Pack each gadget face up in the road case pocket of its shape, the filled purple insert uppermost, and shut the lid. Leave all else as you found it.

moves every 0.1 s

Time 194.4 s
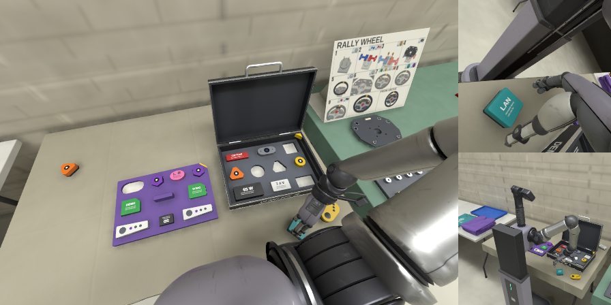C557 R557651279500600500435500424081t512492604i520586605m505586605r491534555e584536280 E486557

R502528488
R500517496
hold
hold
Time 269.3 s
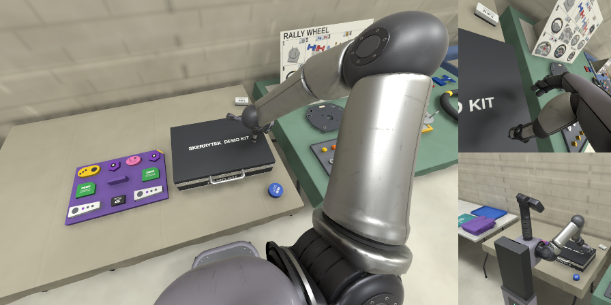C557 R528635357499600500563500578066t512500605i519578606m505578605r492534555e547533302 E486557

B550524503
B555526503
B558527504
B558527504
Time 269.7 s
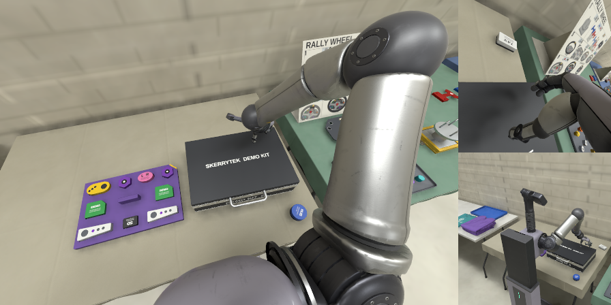C557 R528635357500600500563500578066t512500605i519578606m505578605r492534555e548533300 E486557

B556526504
B551523503
B543520503
B534516502
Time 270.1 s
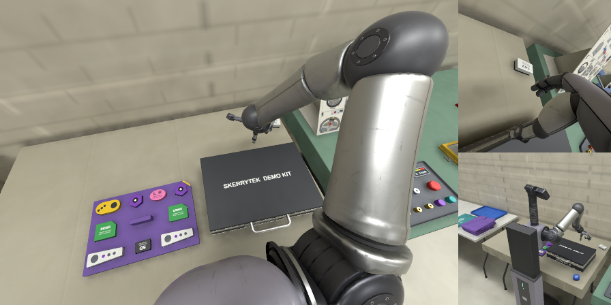C557 R529635356500600500563500578066t512500605i519578606m505578605r492534555e548533300 E486557

B523511502
B512505501
hold
hold
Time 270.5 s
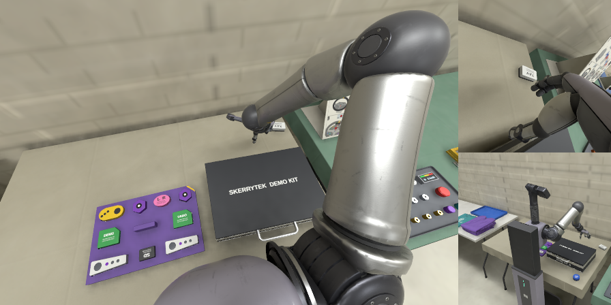C557 R528635356500600500563500578066t512500605i519578606m505578605r492534555e546533302 E486557

hold
hold
hold
hold
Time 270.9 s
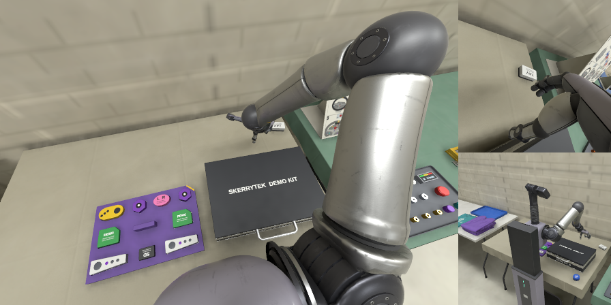C557 R528635356500600500563500578066t512500605i519578606m505578605r492534555e546533303 E486557

hold
R507505508500495500500
R515511519500490500500
R527520534500483500500
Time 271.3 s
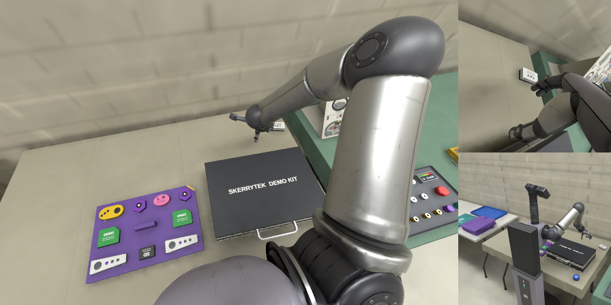C557 R530637359500600500559500580066t512500605i519578606m505578605r492534555e548534304 E486557

R535527545500478500500
R542532552501474500500
R545534555501472500500
R544532551501473499500
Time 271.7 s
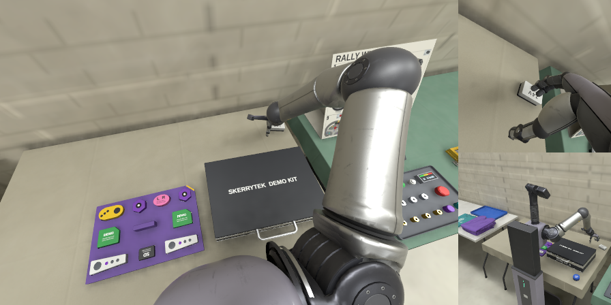C557 R544648377499600499533501595066t512500605i519578606m505578605r492534555e553545308 E486557

R541529547500475499500
R535524541501478500500
R526518537502481500500
R516511529502486500500
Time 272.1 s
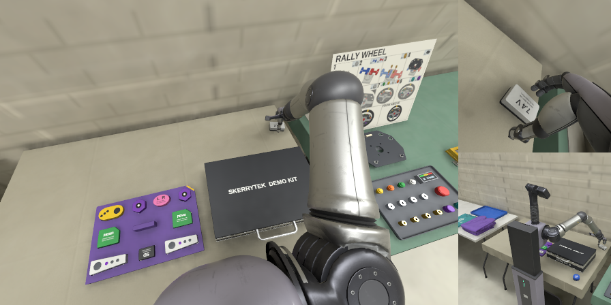C557 R556656390500600499509501600066t512500605i519578606m505578605r492534555e546558315 E486557

R507505517501491500500
hold
R500499502
hold
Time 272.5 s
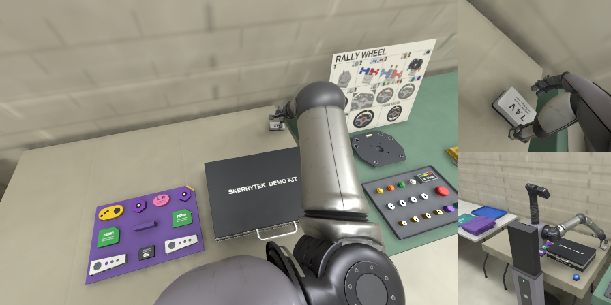C557 R557657393500600500504501600066t512500605i519578606m505578605r492534555e542564317 E486557

hold
R499506499t500503500i500498500m500497500
R499513499501501500500t500505500i500496500m500495500
R499519499
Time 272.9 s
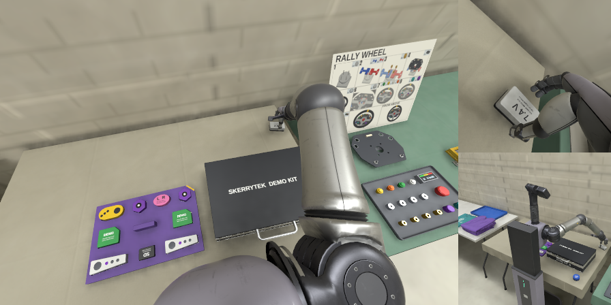C557 R557660393500600500504500600059t512503605i519575606m505575605r492534555e543565317 E486557

R499519499t500505500i501496500m500495500
R499514499t500504500i501496500
Rt500504500i500499500
Rt500502500i500498500
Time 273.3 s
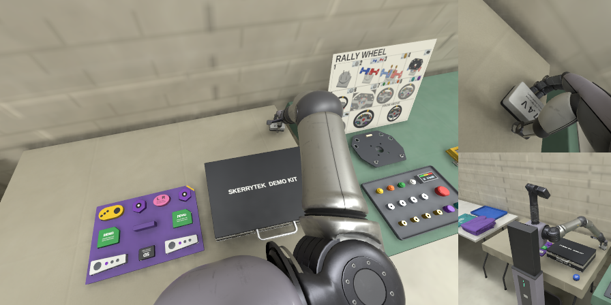C557 R557665393500600500505500600051t512508605i520572606m505571605r492534555e544570317 E486557

Rt500505500i500497500m500497500
Rt501500500i500499500m500499500
Rt500499500
Rt500498500m500501500
hold
R500498499
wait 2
Rt500505500i500495500m500495500
hold
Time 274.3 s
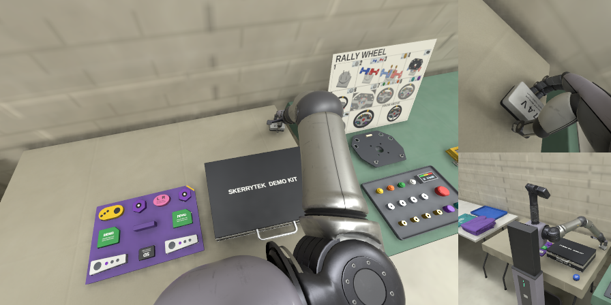C557 R557665393500600500505500600049t513509605i520570606m505570605r492534555e544570317 E486557

Rm500495500
Rt500504500i500495500m500495500
Rt500504500i500495500m500495500
Rt500504500i500494500m500495500
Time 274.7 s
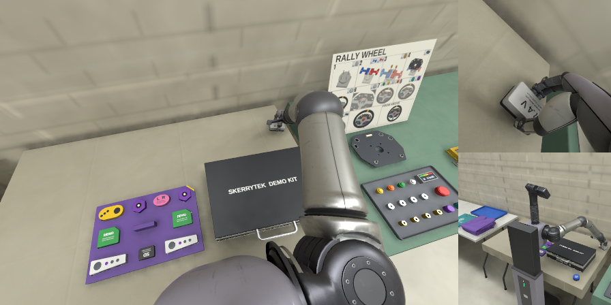C557 R557665393500600500505500600038t513513605i520564606m505564606r492534555e544570317 E486557

Rt500501500i500499500m500499500
Rt500508499i500497499m500497499r500500499
Rt501515498i499494499m500494498r500500497
Rt501519496i499492498m500492497
Rt501517496
Rt501518496i499490498m500490497r500500498
Rr500500498
Rr500500498
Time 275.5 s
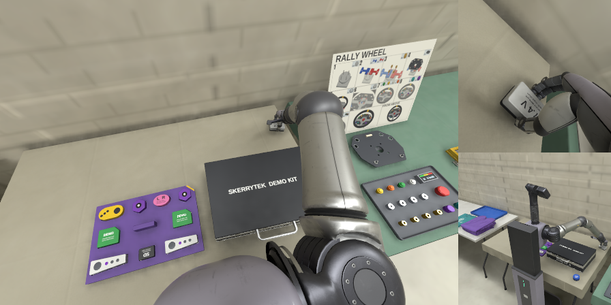C557 R557665393500600500505500600035t513515604i520562605m505562605r492534552e544570317 E486557

R499492499r500500498
R499480499
R499461499r500500498
R499443498
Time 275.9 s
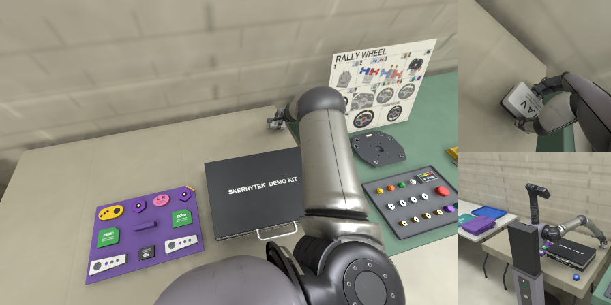C557 R557660393499600500505500600035t513515604i520562605m505562605r492534549e543565317 E486557

R494431494500499500500
R485429487r500501499
R471439476500498500500
R456456465500497499500
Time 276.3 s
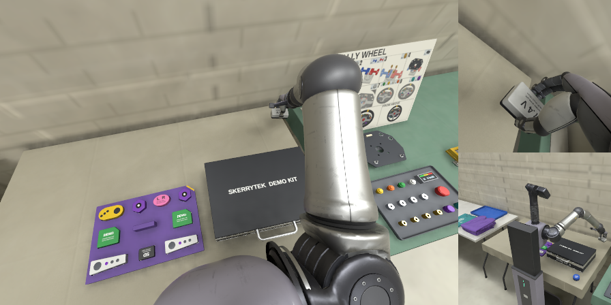C557 R553639390499600501504499600035t513515604i520562605m505562605r492534548e538547312 E486557

R445475456500495499500
R438489451499494500500r500501499e541467474
R435495449499494500500e548482479
R433496449499493500500e534490485
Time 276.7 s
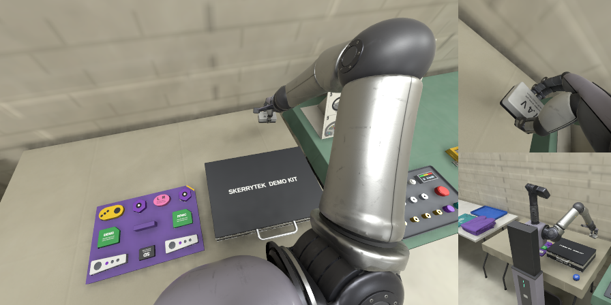C557 R535633376500600500499500600035t513515604i520562605m505562605r492535547e548534304 E486557

R432496450500493500500
R431496451500494500500
R433497451500494500500
R434498450500494500500
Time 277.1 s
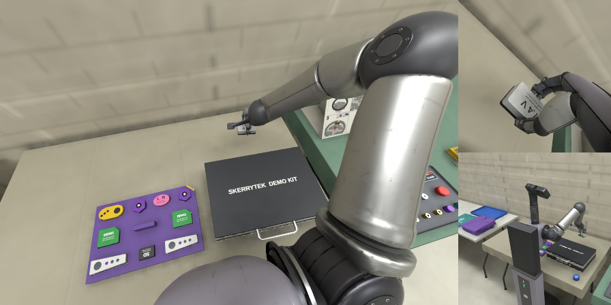C557 R516632362500600500493500600035t513515604i520562605m505562605r492536547e550532301 E486557

R435499450500494501500e475497503
R435500450500494501500e470498503
R435500451500495501500e464499503
R437500451500495500500e458499501
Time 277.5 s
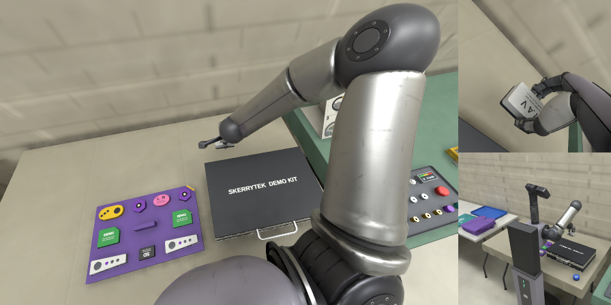C557 R492632345500600501485499599035t513515604i520562605m505562605r492536547e540531302 E486557

R443499456500495500500
R455499464500496500500
R469499475
hold
